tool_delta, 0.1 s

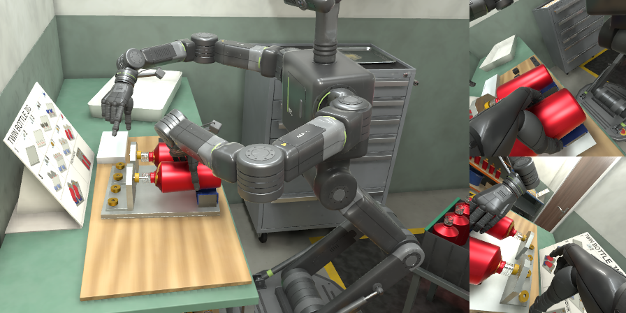R -310 592 1280, -3 97 -26, -14 -26 -96, 72, tips 16 -12 123, 16 105 124, 6 44 74, -10 41 66, -22 39 59. L -76 668 1143, 23 97 -6, 7 -7 -100, 67, tips 15 -1 124, 21 -83 126, 4 -83 126, -13 -83 121, -28 -89 109. Base. Camera 762, 2 46 89, 100 -5 0

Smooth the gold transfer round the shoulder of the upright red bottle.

R501500500t500500500m500500500r500500500l500500499 L494501497500499500485t498438483i500534492m502521494r501510498l503510502 B500500500
